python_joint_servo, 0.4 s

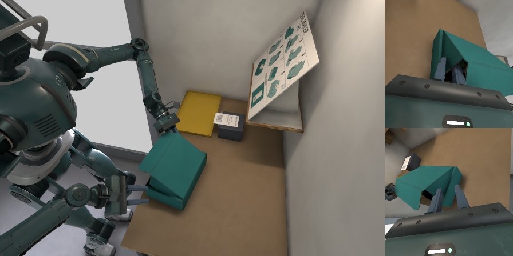R joints 85 66 -108 134 -158 38 90, 444 -137 941, 66 48 -57, 34 -88 -34, 30. L joints 75 60 -100 121 -154 32 82, 492 139 902, 65 -48 -59, -33 -88 34, 16. Torso joints 385. Base. Camera 677 -464 1637, -15 68 -72, 98 21 0
right.servo_j([1.485, 1.146, -1.888, 2.340, -2.764, 0.655, 1.578])
right.gripper.move(0.030)
left.servo_j([1.300, 1.054, -1.739, 2.111, -2.684, 0.559, 1.437])
left.gripper.move(0.016)
torso.move(0.385)
base.move(0.000, 0.000, 0.000)

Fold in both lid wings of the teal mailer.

right.servo_j([1.736, 0.909, -1.883, 2.421, -2.391, 1.119, 1.344])
right.gripper.move(0.061)
left.servo_j([1.306, 1.052, -1.745, 2.106, -2.667, 0.555, 1.431])
left.gripper.move(0.009)
